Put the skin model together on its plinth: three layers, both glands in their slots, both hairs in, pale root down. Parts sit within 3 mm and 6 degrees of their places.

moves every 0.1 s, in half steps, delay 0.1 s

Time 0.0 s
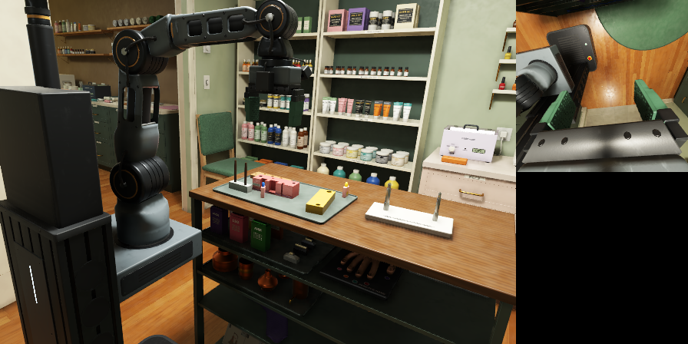C516 R506528430499600500583501445094e428493459

hold
B497500497
B488500488
B475501476
B463501464
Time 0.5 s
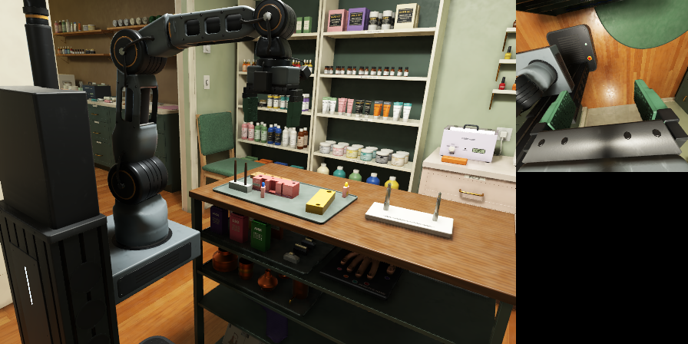C516 R503528423499600500581501442094e426493454

B453502456
R499500498 B445503448
B438503441
B435503440
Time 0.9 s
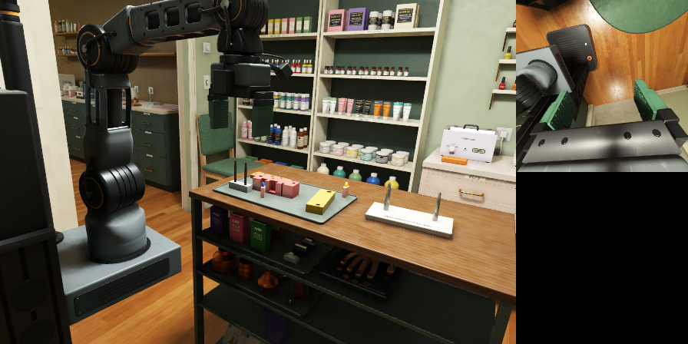C516 R487528396499600500573501432094e417493440

B434504439
B435504438
B439503444
B445503451
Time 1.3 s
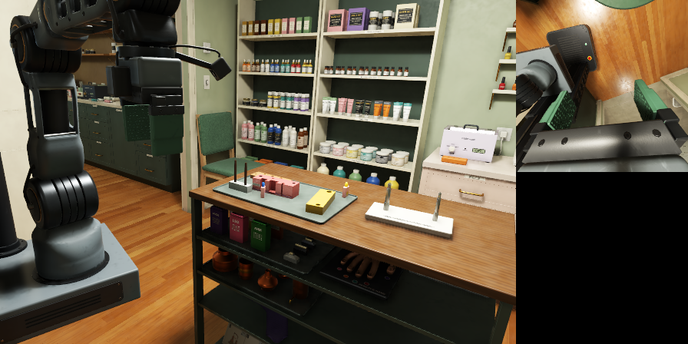C516 R455528358500600501558501419094e393493414

B454502457
B464501467
B476501479
B489501489
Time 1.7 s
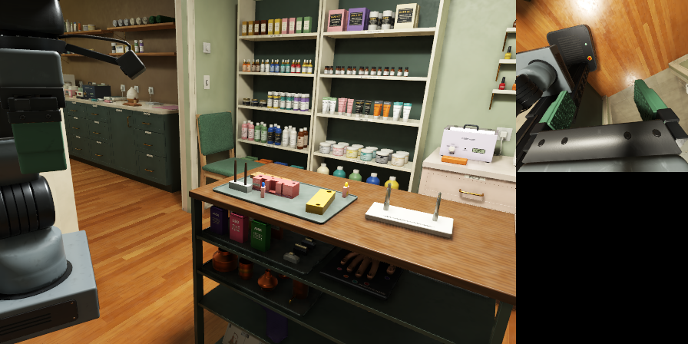C516 R436528342500600501550501413094e380493403

R504500502 B502500492
B513500484
B524500469
B535499454
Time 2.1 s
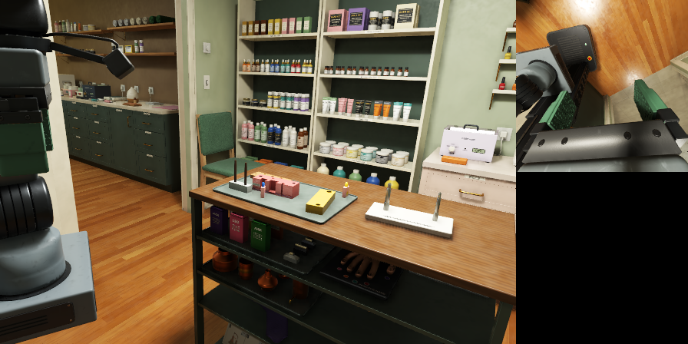C516 R437528341500600501546501411094e384493405

B544498441
B551497432
R499500498 B556496427
B560496423
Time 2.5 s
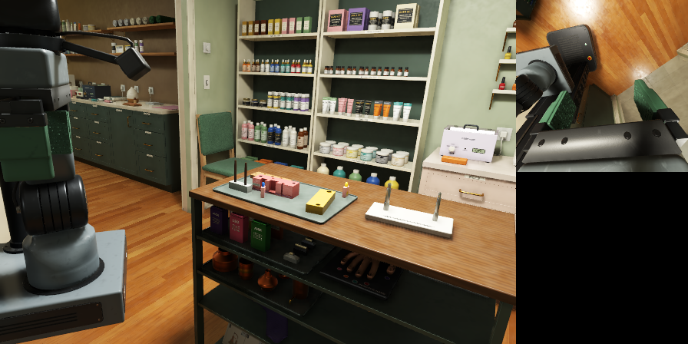C516 R443528336500600501529501404094e403493409

B562496422
B562496423
B559496425
B554496431
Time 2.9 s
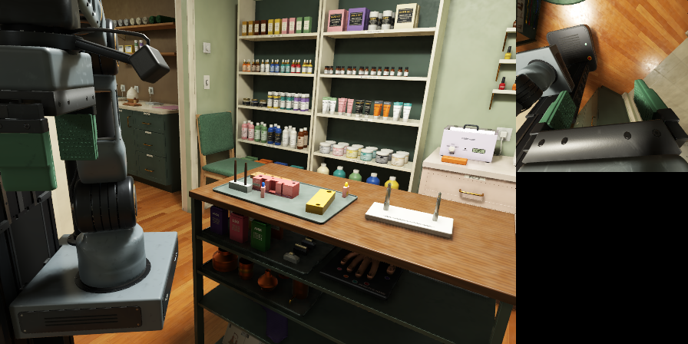C516 R451528330500600501506501400094e427493410

B547497440
B540497451
B530498464
B519499479
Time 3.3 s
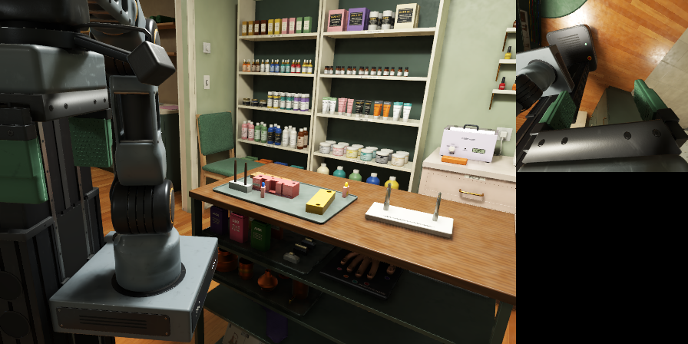C516 R454528325500600501492501400094e441493408

R498500501
B503499504
B504499513
B508499523
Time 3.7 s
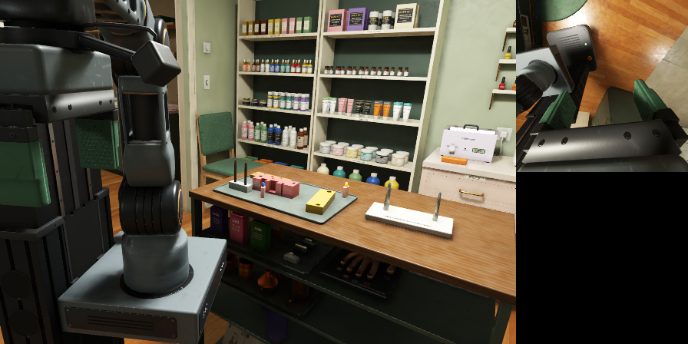C516 R457528324500600501491501400094e446493407

B511500534
B514500543
R503500500 B517500550
B519500557
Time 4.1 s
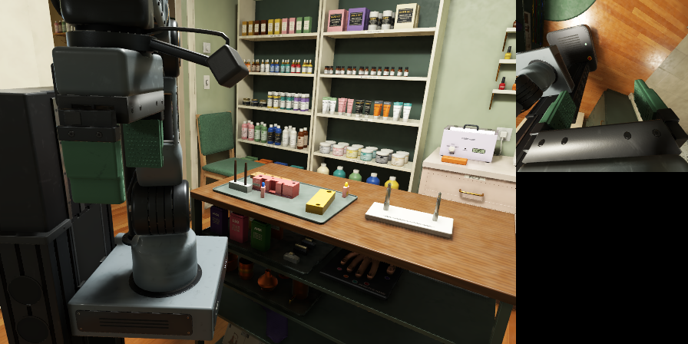C516 R470528327500600501500501400094e451493408

B522501566
B524501573
B526501579
R501500502 B528502583
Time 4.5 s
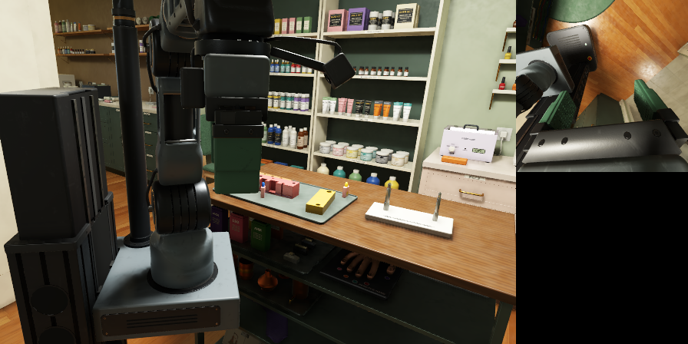C516 R499528338500600501522501402094e464493413

B529502587
B530502588
B530502588
B529503588
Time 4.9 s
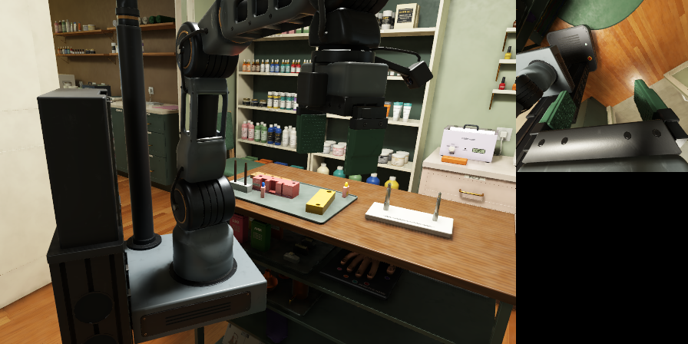C516 R524528355500600501542501409094e473493419

B530503589
B529503585
B527502578
B525502573
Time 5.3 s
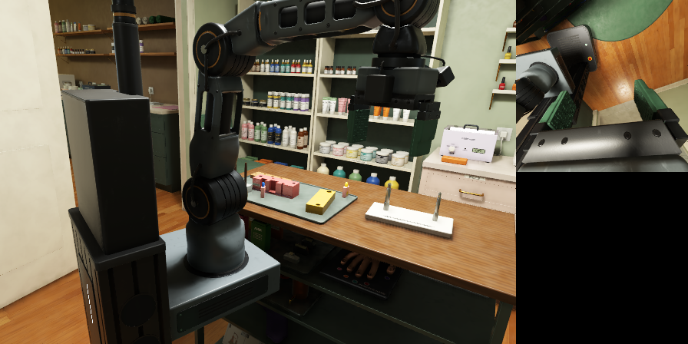C516 R550528384500600500565500424094e485493432

B523502567
B520502561
B517501552
B515501543
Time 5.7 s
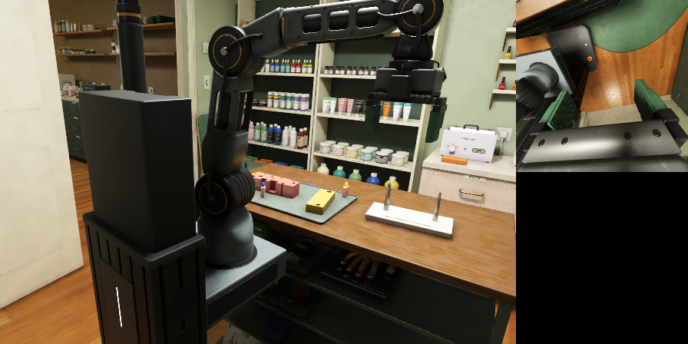C516 R564528405499600500577501437094e490493442

R504502499 B513501535
R503502498 B510501528
B507501519
R503504500 B504500509
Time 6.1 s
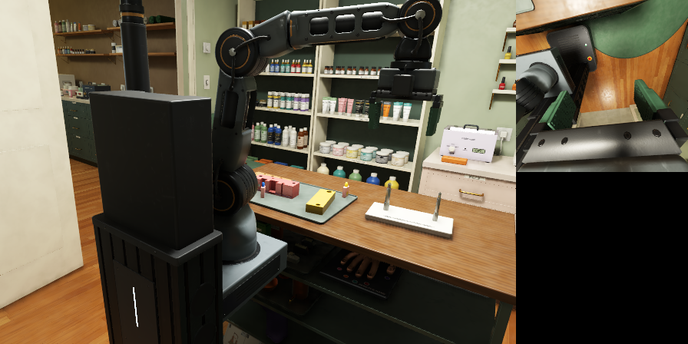C516 R568528415499600500582501443094e492493446

hold
hold
hold
R499522534
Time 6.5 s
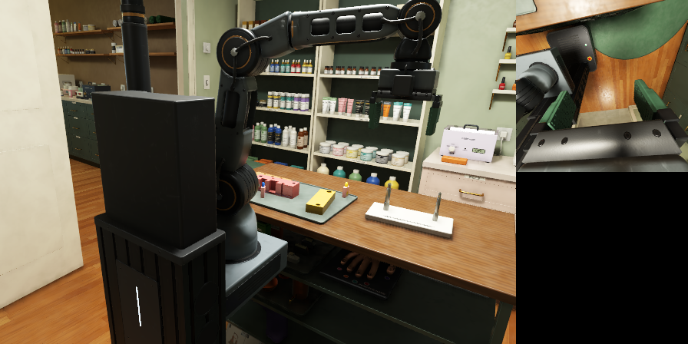C516 R568528416499600500582501443094e492493447

R495542565500498500500
R493554587
R491558591500496500494
R492562596
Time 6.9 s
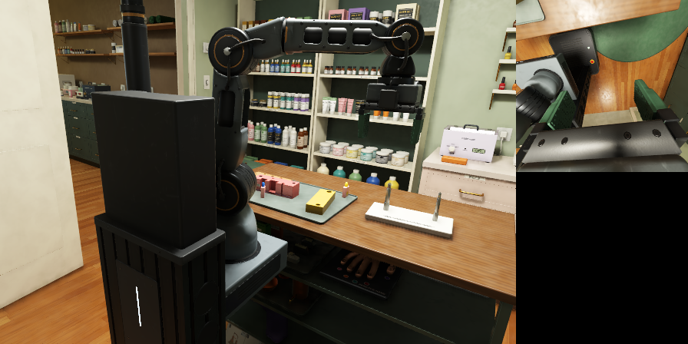C516 R566538432500600500583500445094e485493449

R492564599500496500488
R492564599501496502500
R492562599503494500485
R493562597
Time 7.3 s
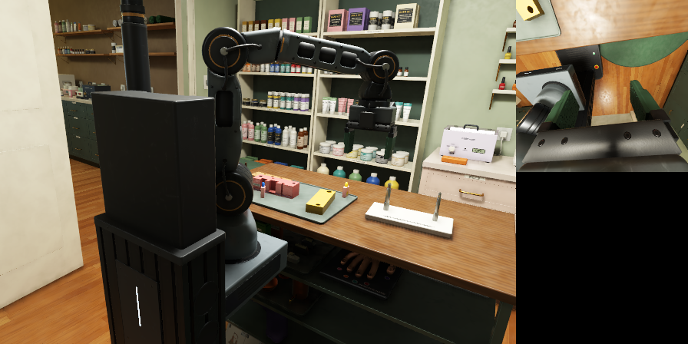C516 R563549450499600499585500447078e482493449

R493564597502496499496
R493564600501494502500
R493564600501494502500
R493564600501494502500
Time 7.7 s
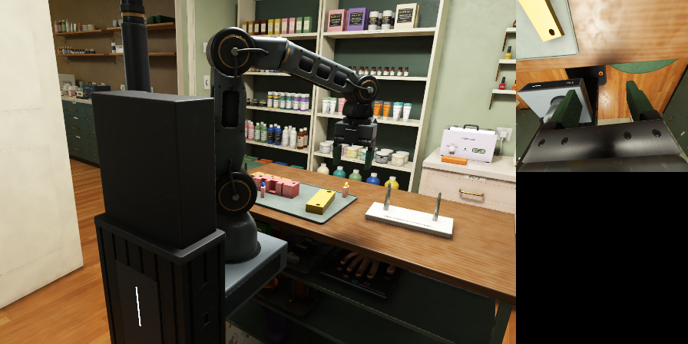C516 R561562470500600499587500450072e484493449

R492562599
R493562597503496500500
R495564596502494499500
R495564596
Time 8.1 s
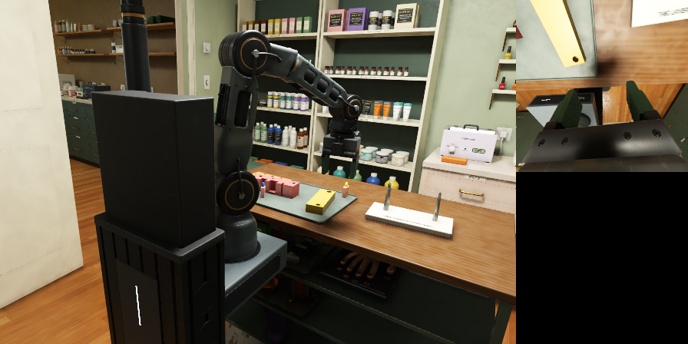C516 R558575491500600499588500453072e492493454

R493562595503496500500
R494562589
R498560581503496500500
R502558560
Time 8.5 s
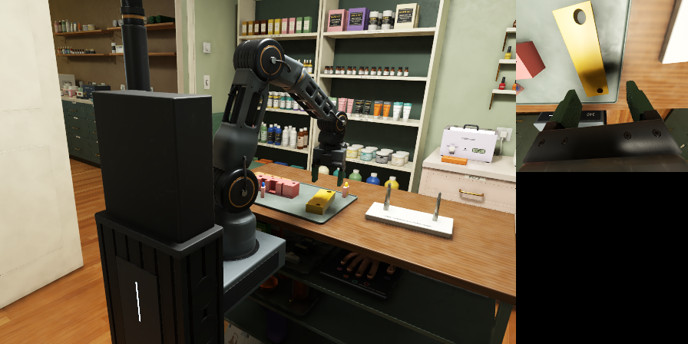C516 R554589512500600499590499456072e502496463

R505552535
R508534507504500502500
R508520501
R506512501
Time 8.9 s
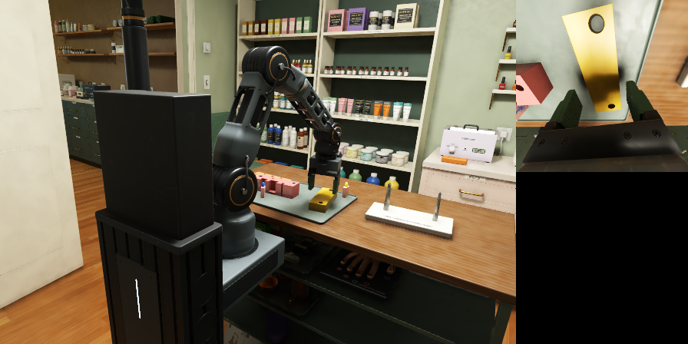C516 R554598519500600500590500457072e508499470

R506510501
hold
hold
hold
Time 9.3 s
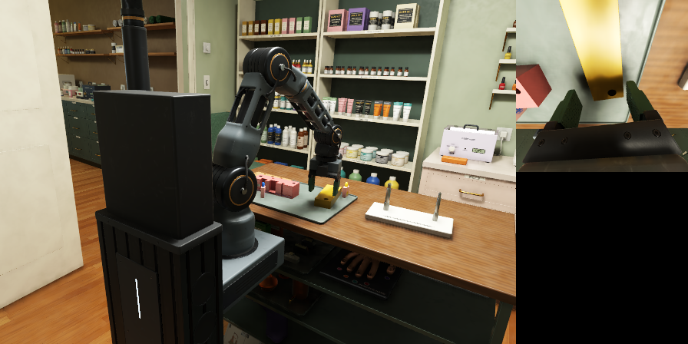C516 R554598519500600500590500457072e508499470

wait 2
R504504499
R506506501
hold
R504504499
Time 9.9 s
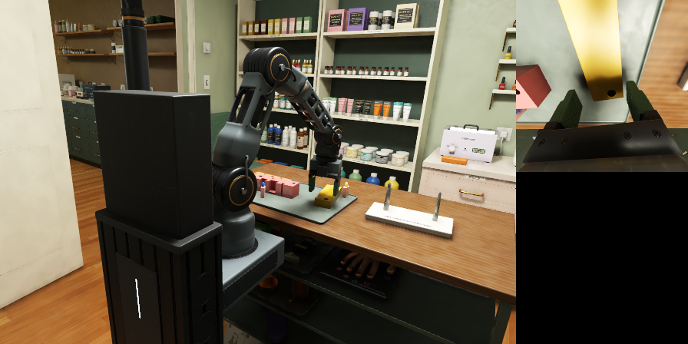C516 R555599520500600500590500457072e509500471

hold
hold
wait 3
R515494519
R526486538
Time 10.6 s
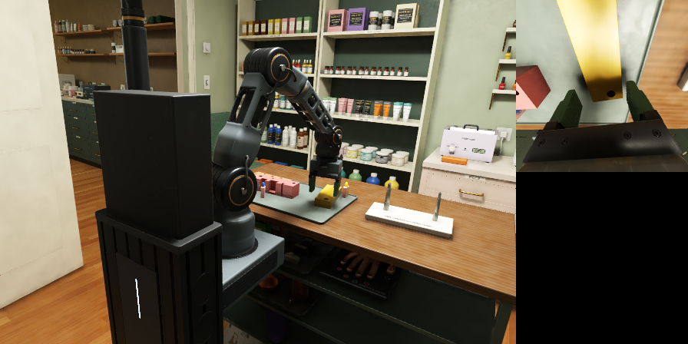C516 R556598521500600500590500457072e509500471

R533484548500498500500
R535486547
R530498540
R524512530
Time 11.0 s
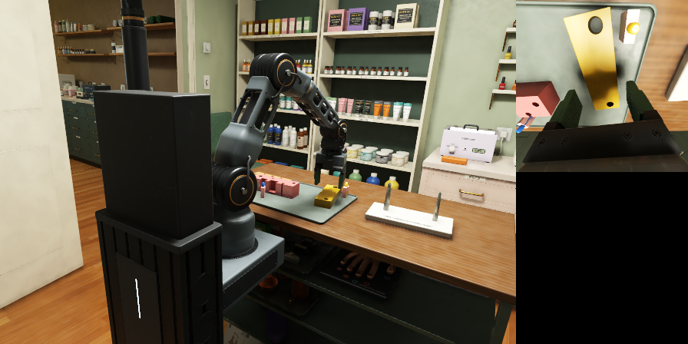C516 R562595530500600500591500458072e514504477

R512518516
R507516505
R503512500
R504510499
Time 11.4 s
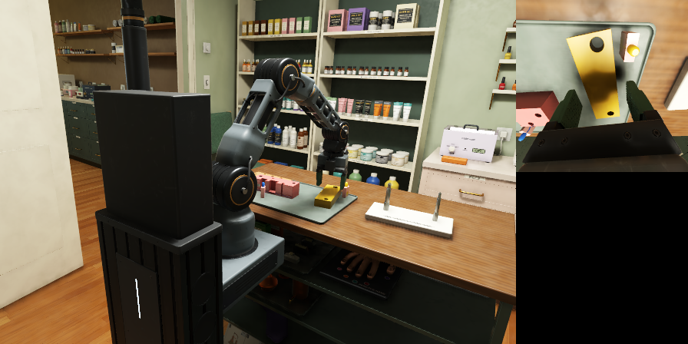C516 R563598533500600500591500458072e515505479

hold
hold
hold
R498514497498500501500
R495526494
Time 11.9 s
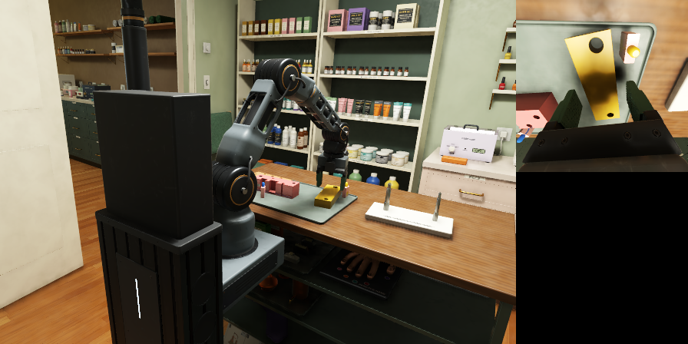C516 R563599532500600500591500458072e516506479

R496536495
R500540497
R503532500
R503520500
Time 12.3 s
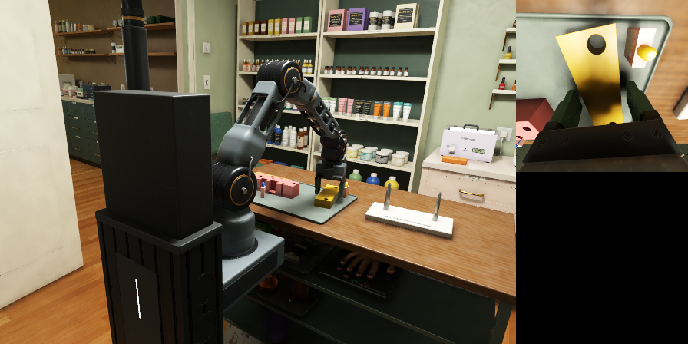C516 R562606532500600499591500458072e517507480

hold
R502506499
R502504499500500503460
R503504500500500503460
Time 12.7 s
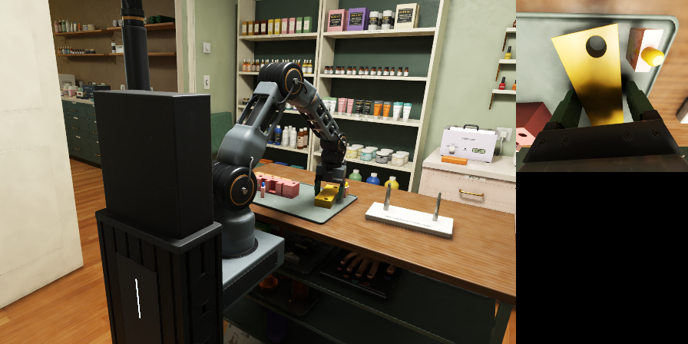C516 R562607532499600499591500458072e518508481

R504502499500502500460
hold
R503502500500500500500
hold
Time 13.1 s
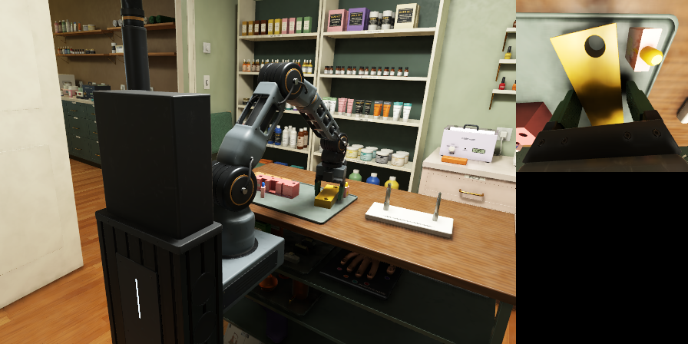C516 R562607532499600499590500457071e518508481

hold
R502502499500500500460
R502502499500500500460
R503504500500500500490
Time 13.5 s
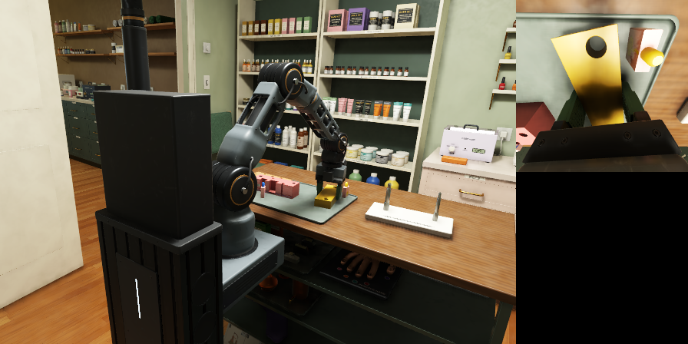C516 R562607532499600499590500457055e518508481

R503504500500500500490
R503504500500500500490
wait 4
R504478499500496500500
R505452496500488500500
R511432491500480500500
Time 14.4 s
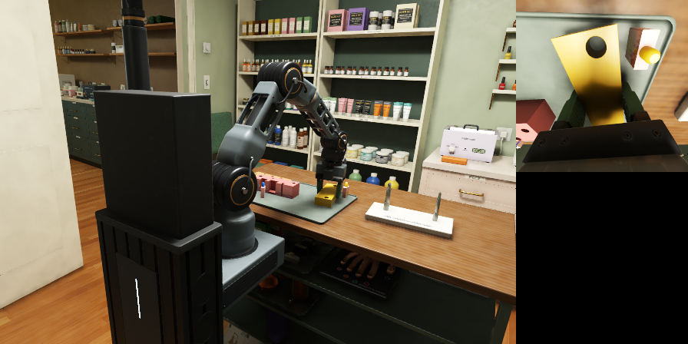C516 R562602532500600499592500461055e516506479

R522430485500472500500
R537428476500462500500
R551428465500454500500
R564438455498448501500
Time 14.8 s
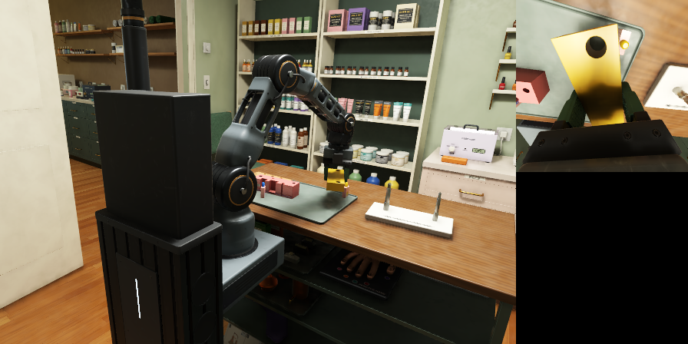C516 R569586527500600500599500487055e514503474

R573450447498442501500
R579464442500438500500
R582472440500436500500
R584480438499434498500
